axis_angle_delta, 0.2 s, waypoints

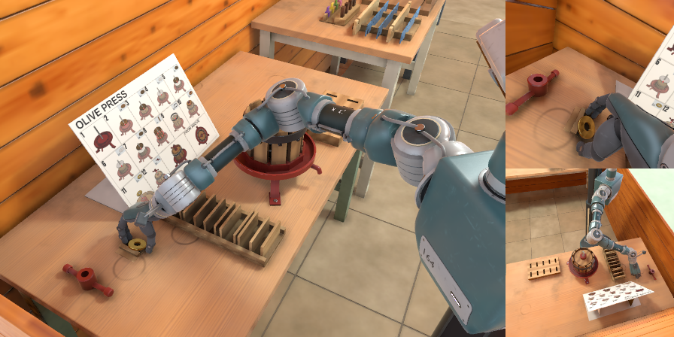R 612 -382 17, 17 15 -97, 75 -66 2, 54, tips 15 12 125, 23 81 125, 6 82 125, -9 40 66, -21 39 59. Base. Camera 477 304 838, -17 -73 -67, -98 22 1

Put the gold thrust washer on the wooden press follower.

position: 0.0 0.0 0.0; rotation: 1.00 -0.02 -0.04 0.5; thumb: 0.0 0.0 0.0; index: 0.0 0.0 0.0; middle: 0.0 0.0 0.0; ring: 0.0 0.0 0.0; little: 0.0 0.0 0.0
base: 0.0 0.0 0.0
